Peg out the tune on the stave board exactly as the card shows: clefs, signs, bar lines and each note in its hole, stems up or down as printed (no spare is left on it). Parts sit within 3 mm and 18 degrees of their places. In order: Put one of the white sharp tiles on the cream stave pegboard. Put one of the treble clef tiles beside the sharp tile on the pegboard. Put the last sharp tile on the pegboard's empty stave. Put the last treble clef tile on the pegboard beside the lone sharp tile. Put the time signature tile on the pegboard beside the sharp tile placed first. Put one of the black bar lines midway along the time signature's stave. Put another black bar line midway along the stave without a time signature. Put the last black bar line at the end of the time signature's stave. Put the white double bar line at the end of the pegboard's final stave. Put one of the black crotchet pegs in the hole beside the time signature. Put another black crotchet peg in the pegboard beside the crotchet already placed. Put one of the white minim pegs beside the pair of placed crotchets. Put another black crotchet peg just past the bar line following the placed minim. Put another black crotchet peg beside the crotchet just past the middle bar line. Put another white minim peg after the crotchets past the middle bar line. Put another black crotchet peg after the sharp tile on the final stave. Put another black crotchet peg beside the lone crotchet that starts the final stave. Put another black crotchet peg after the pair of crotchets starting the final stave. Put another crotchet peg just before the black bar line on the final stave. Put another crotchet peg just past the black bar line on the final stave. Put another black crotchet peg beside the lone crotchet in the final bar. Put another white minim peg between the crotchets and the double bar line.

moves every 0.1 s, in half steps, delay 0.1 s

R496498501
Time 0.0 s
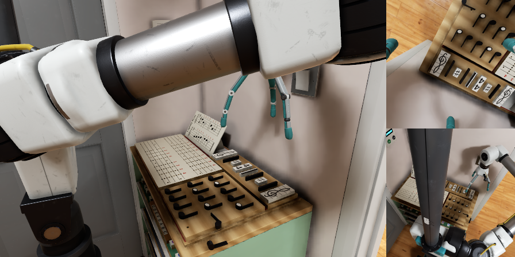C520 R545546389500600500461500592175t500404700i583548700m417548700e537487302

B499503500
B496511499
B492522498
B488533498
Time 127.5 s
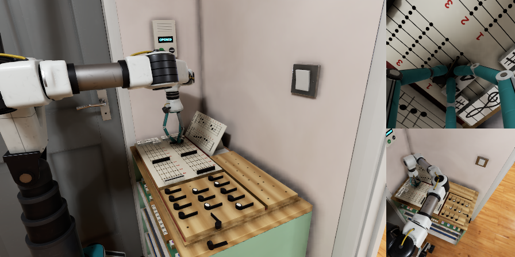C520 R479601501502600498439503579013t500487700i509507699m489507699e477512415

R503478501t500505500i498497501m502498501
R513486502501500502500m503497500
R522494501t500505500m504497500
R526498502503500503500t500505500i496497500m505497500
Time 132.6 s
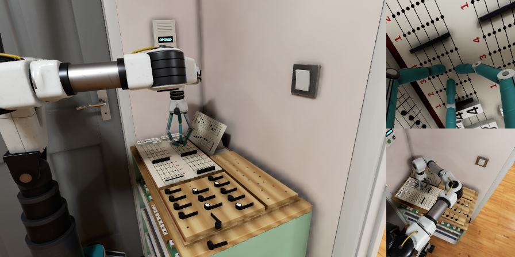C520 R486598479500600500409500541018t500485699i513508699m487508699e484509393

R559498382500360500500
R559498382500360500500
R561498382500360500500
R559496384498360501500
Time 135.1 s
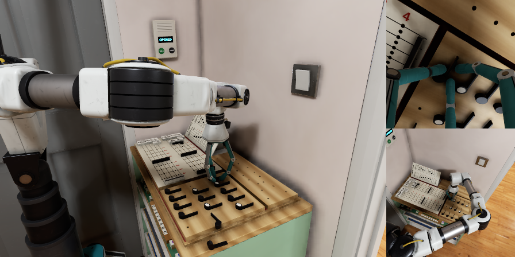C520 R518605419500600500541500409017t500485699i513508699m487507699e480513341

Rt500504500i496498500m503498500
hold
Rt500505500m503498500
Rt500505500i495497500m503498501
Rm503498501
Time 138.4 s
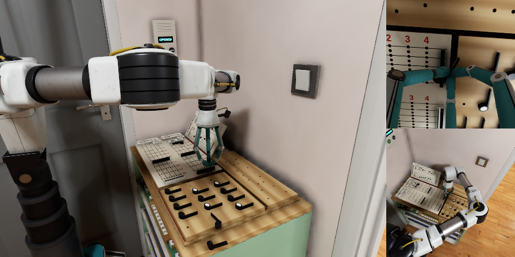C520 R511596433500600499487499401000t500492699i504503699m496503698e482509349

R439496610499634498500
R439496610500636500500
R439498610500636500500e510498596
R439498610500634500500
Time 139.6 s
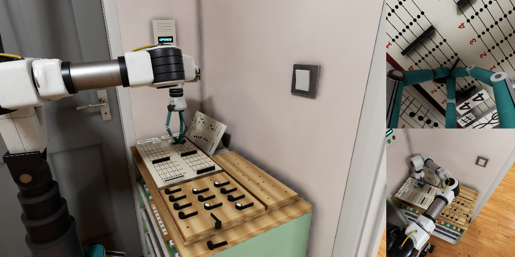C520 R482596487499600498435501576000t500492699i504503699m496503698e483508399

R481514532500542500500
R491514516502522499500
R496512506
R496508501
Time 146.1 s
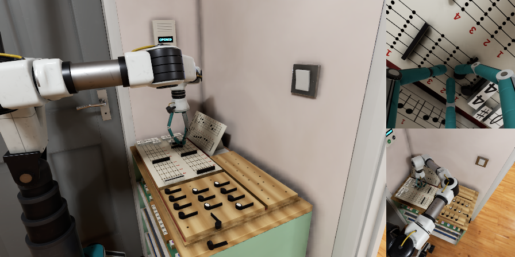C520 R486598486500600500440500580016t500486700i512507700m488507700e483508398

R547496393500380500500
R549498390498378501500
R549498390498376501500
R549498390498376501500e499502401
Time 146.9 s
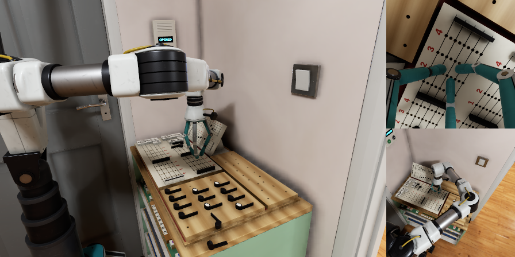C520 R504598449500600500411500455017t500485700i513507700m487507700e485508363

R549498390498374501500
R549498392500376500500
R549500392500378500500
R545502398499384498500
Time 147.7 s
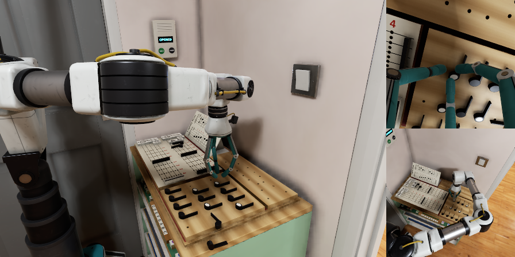C520 R520599414500600500526500403017t500485700i513508700m487507700e478511337

R502504489
Re500496500
hold
hold
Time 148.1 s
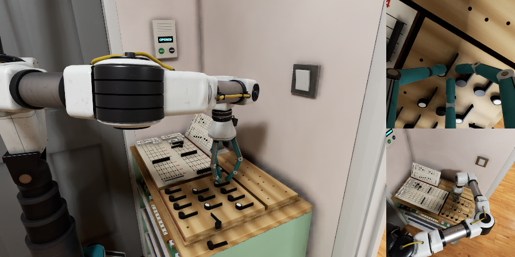C520 R522600410500600500540500409017t500485700i513508700m487507700e477511334

hold
R498498501
hold
R498500501
R497508499
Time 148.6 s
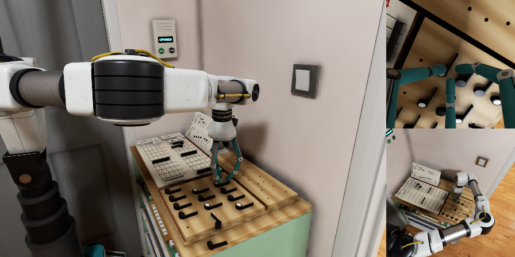C520 R522600410500600500540500409017t500485700i513508700m487507700e477510335

R497518499
R497524499
R498524501
R498518501
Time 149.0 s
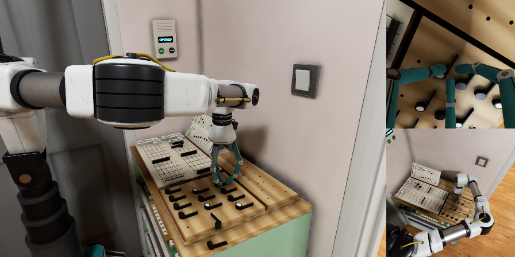C520 R522603410500600500540500409017t500485700i513508700m487507700e477511335

R499510503499498498500
hold
hold
hold
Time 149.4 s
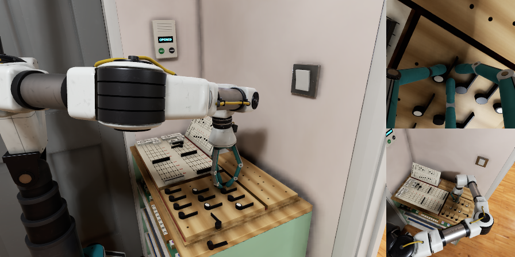C520 R522605410500600500541500409017t500485700i513508700m487507700e477513335

Rt500505500i495497500m505497500
hold
Rt500505500
Rt500505500i495497500m505497500
Rt500501500m505497500
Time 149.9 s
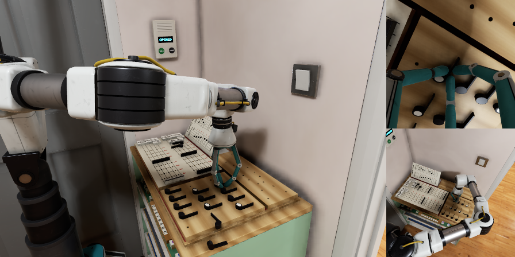C520 R522605410500600500541500409007t500490700i509505700m492505700e477513335

Ri495497500m505497500
Rt500505498i496497498m504497498
R498500501t500512496i491494496m511494495
Rt500517494i485490492m517490491
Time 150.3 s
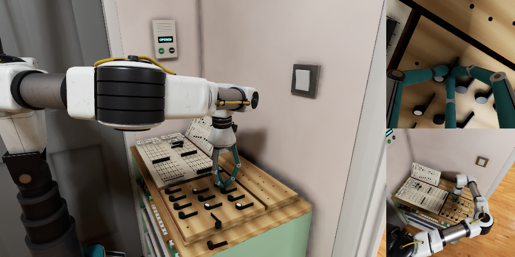C520 R522605410500600500541500409003t500490700i505504700m494503700e477512335

Rt500517493i483488491m519488490
R498496501m517488491
R500492500
R500484500
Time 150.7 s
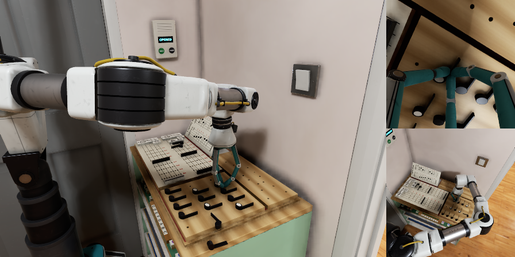C520 R522605410500600500541500409000t500493699i504504699m496503699e477513335

R500474500
R500464500
R499458503i485488492
R497464503
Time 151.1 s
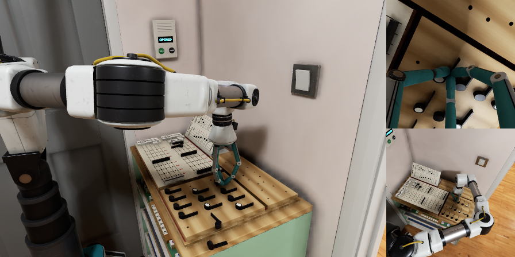C520 R523602410500600500541500409000t500493699i504504699m496503699e477511335

R496476501
hold
hold
Ri485487492m516487492
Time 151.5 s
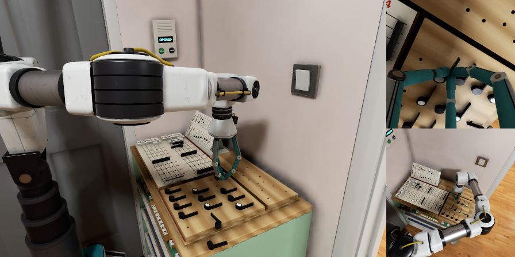C520 R522598410500600500541500409000t500493699i504504699m496503699e477510334

hold
R497496503500502500500
R496496506500506500500
R491494511500512500500
R483492529500532500500
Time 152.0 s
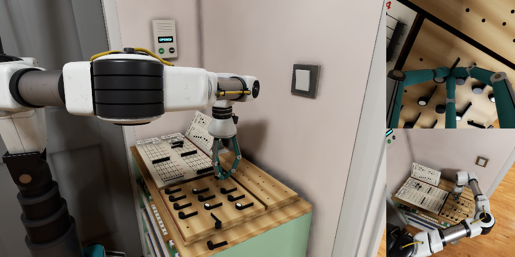C520 R522598410500600500539500408000t500492699i504503699m496503699e477510335

R473490550500556500500
R460490575498584501500t500515494i486486491m516486491
R450490594498606501500e523492560
R442490607500622500500e525490572
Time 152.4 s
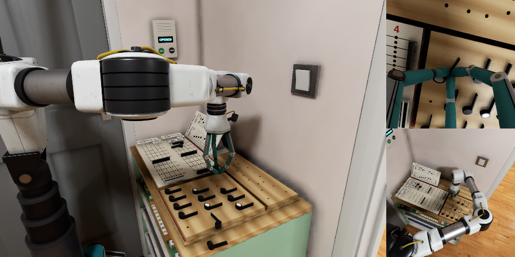C520 R518597419500600499505499400000t500492699i504503699m495502699e479509339

R439492610500630500500e524492574
R438494613500632500500i487487493m515487492e522494581
R438498613498634501500
R438498613498634501500
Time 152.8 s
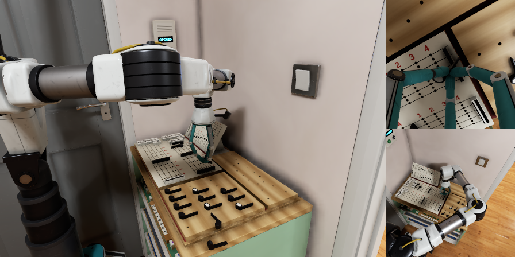C520 R508596437499600499436499423000t500492699i504502699m496502699e483508352

R438498613500634500500
R438498613499634498500
R438498613499634498500
R438498613497634499500e499496608
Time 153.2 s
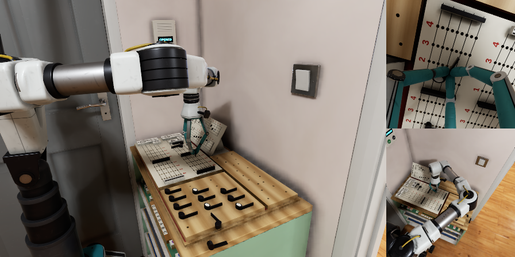C520 R498596457499600499400499491000t500492699i504502699m496502699e486507368

R438498613500634500500e495496608
R442500607500628500500
R446504599500618500500
R455508579500594500500
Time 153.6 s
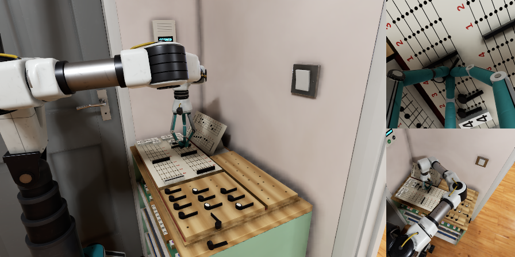C520 R487596475499600499422500563000t500492699i504502699m496502699e485506387

R467512558500570500500
R480514533499542498500
R490514514500522500500
R496510506
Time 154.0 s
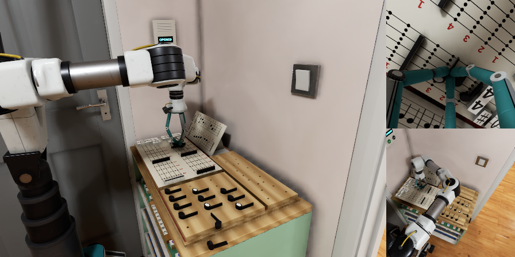C520 R482598485498600499452500588000t500492699i504502699m496502699e483507398

R498508501
Rt500517494i488487493m514486492
hold
hold
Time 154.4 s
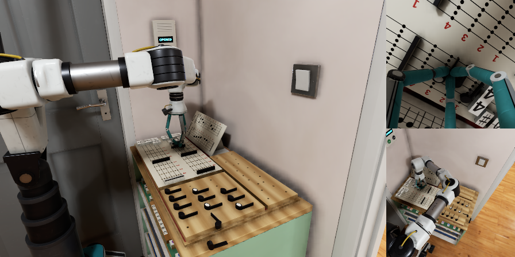C520 R482600485498600499454500589000t500492699i504502699m496502699e483508398

R497500503499500498500
R497502503
R497504503
R497506503
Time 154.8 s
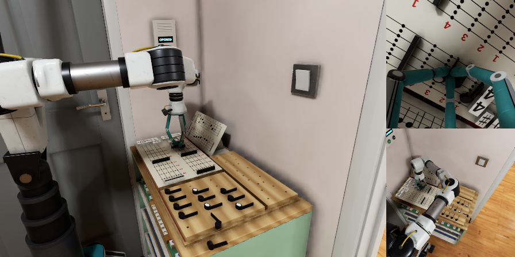C520 R482600485499600499454500589000t500491699i504502699m496502699e483509399

R499510503
R498514501
R498510501
Ri489487494m513486493
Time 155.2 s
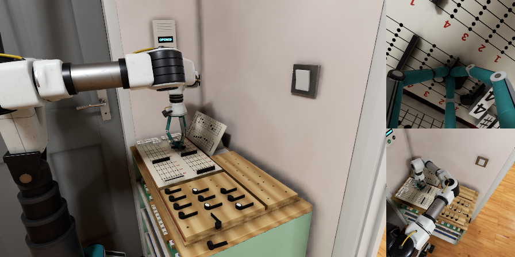C520 R482602486499600499454500589000t500491699i504502699m496502699e483509399

hold
hold
Rt500509497i494493497m506493497
Rt500501500i499500500m499500500
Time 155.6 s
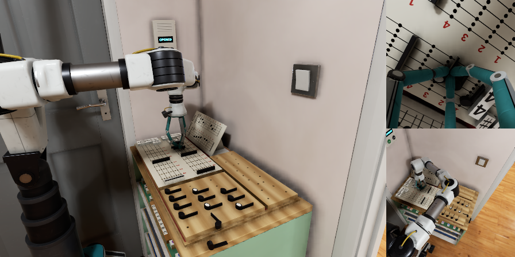C520 R482603486499600499454500589000t500491699i505502699m496502699e483510399

Rt500499500i501500500m499500500
Rt500498500i501500500m498500500
Rt500498499i502500499m498500499
Rt500498499i502501499m497501499
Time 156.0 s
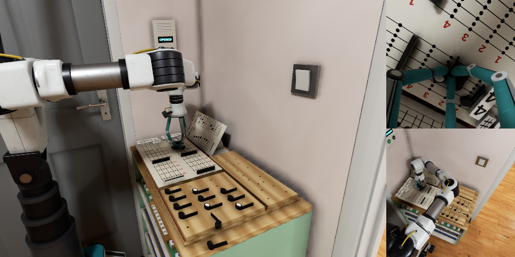C520 R482603485499600499454500589004t500489700i506504700m494503699e483510399

Rt500497500i503501500m497501500
Ri502501500
R498494501t500500501i503501501m498502501
R498484501t500501500i502501500
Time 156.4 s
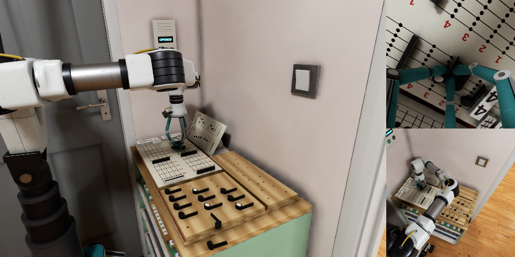C520 R482603485499600499454500589010t500486699i509505699m491504699e483510399

R496476501m498501500
R496472501
R500476500t500505500i496498500m504498500
R509484497m503499500
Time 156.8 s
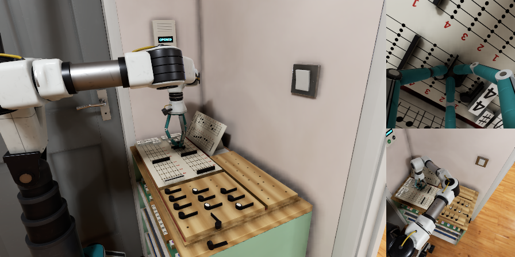C520 R482599485499600499454500589012t500487699i511506699m490505699e483508399

R517492494501500497500m503499500
R521496493t500505500i496498500m504498500
R517498494i496498500
R512502498t500505500
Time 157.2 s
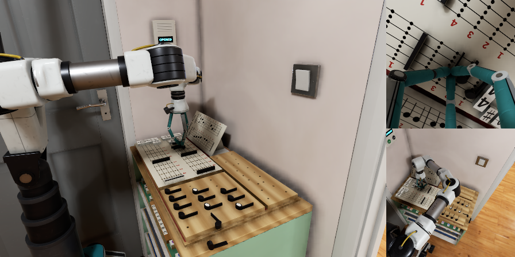C520 R485598484500600500454500589001t500494700i506503699m494504699e483508398

R504506501499502498500t500502499
R501512502499504498500t500506498i494496498m506496498
R498516501500506500500i493496497
R498522501500506500500m506496498
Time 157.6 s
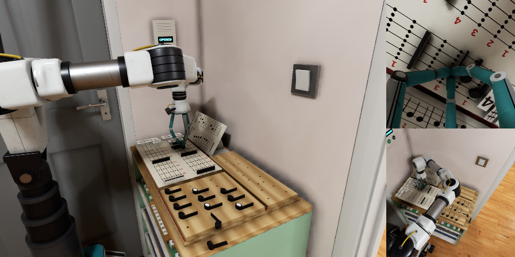C520 R487599484500600500455500589000t500495700i505503700m495503699e483508397

R499526498500506500500t500507497i491495496m509495496
R497526499t500513495i484491493m515491493
R497522499t500516494i480488491m519488491
hold
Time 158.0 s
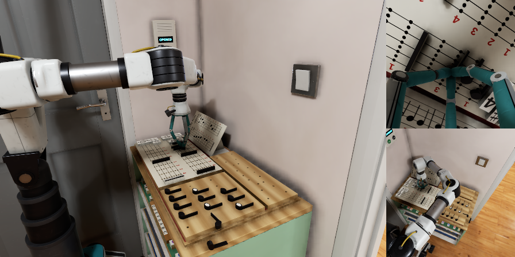C520 R487601485500600500458500591000t500496699i504503699m496503699e483509398

Rt500515494
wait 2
R497510499
R497506499i481489491
R497498499t500509496i488492494m513492494
R497490499t500498499i499499498m501499498
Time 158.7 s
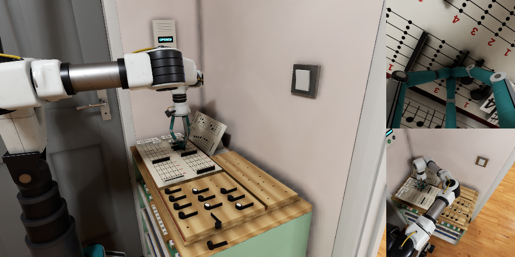C520 R487601485500600500458500591000t500496699i504503699m496503699e483509398

R498482494498498501500t500491500i507503500m493503500
R500476489500490500500t500496501i503502501m497502501
R505478471500470500500t500493501i507504501m493504501
R509484448500448500500
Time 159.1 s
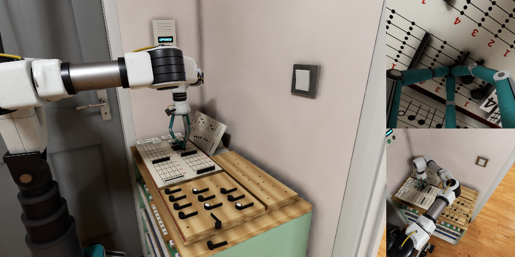C520 R487599484500600500457500590007t500490699i508505699m491505699e483508397

R517488416500418500500t500496500
R523492390500394500500
R528496372500376500500e508494377
R527498364498366501500
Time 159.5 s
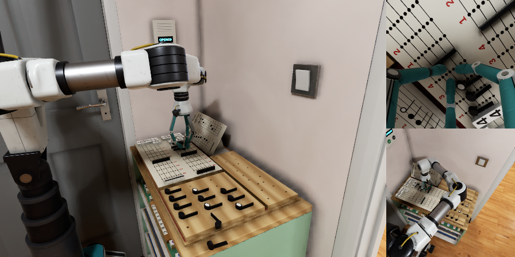C520 R490597471500600500424500565017t500485699i513507699m487507699e485507384

R528498361498362501500
R528498361498360501500
R530498360498360501500
R528498361498360501500
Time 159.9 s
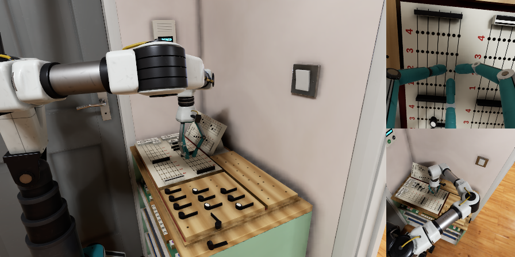C520 R495597448500600500400500491017t500485699i513507699m487507699e485506361

R528498361498360501500e463502375
R530496360498360501500e455500378
R530498360500360500500e448502380
R529500363500362500500e444506386
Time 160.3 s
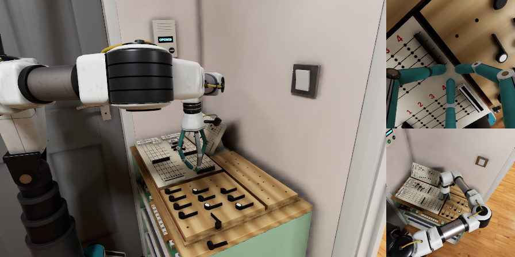C520 R501597424500600500439500421017t500485699i513507699m487507699e479507339

R527504370498370501500
R524504381498382501500
R519506409498406501500
R512506437500432500500
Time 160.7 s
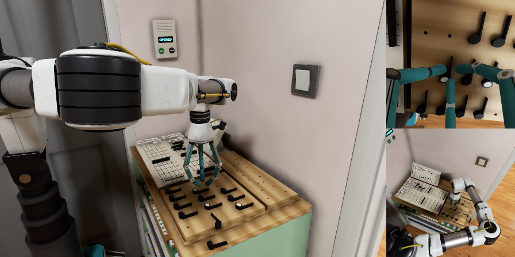C520 R506598401500600500511500401017t500485699i513507699m487507699e470508322

R505504466499460498500
R501502485
R499500496
hold
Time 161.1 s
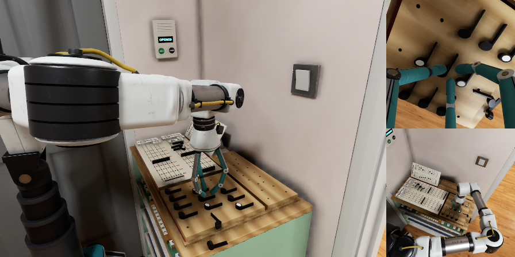C520 R508599392500600500540500408017t500485699i513507699m487507699e466509316

hold
hold
R498506501
R498514501
R498522501
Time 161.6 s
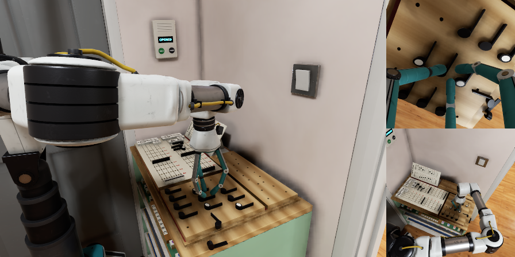C520 R508600392500600500541500409017t500485699i513507699m487507699e466509316

R498526501
R498522501
R498514501
hold
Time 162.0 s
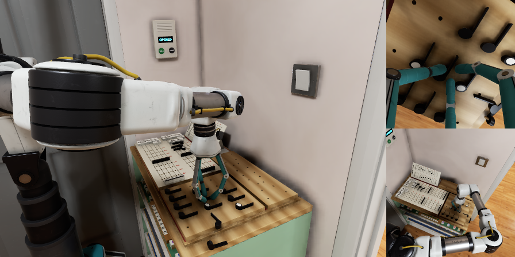C520 R508604392500600500541500409017t500485699i513507699m487507699e466511316

hold
hold
Rt500505500i496498500m504498500
hold
Rt500505500i496498500
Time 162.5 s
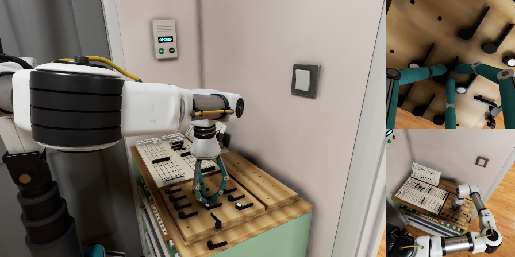C520 R508605392500600500541500409015t500486699i512507699m488507699e466511316

Rt500505500i496498500m504498500
Rt500501500i496498500m504498500
Ri496497500
Ri496496500m504497500
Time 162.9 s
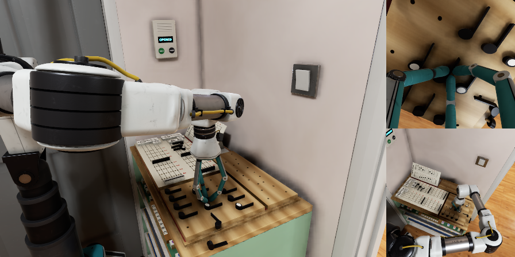C520 R508605392500600500541500409005t500491700i507505700m493505699e466511316

Ri496496500m504497500
Rt500502499i499498499m501499499
Rt500508497i492495496m507496496
Rt500514495i485491492m514492493
